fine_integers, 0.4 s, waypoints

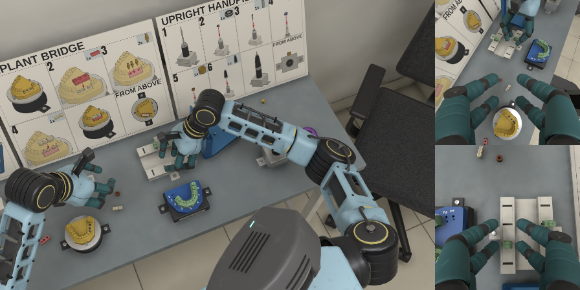R 519 -8 851, 0 44 -90, 100 1 0, 24, tips 19 -20 131, 19 20 131, -19 20 131, -19 -21 131. L 456 182 1001, 25 -52 -82, -90 -43 0, 24, tips 19 20 131, 19 -20 131, -19 -20 131, -19 20 131. Base. Camera -30 177 2032, 41 -23 -88, -40 -92 6
51868,-799,85072,-19635,-19738,-4543,2387,1857,-1992,13097,1857,2015,13097,-1857,2042,13099,-1857,-2058,13143,45643,18248,100097,23011,-14551,7266,2446,1857,2039,13117,1857,-2027,13123,-1857,-2050,13085,-1857,2003,13101,0,0,0

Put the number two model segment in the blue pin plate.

51900,-871,84113,-19660,-19756,-4559,2348,1857,-2069,13099,1857,2023,13098,-1857,2130,13149,-1857,-2048,13148,45640,18274,100091,23006,-14549,7267,2421,1857,2080,13119,1857,-1981,13122,-1857,-2054,13080,-1857,2008,13096,-2,-8,0
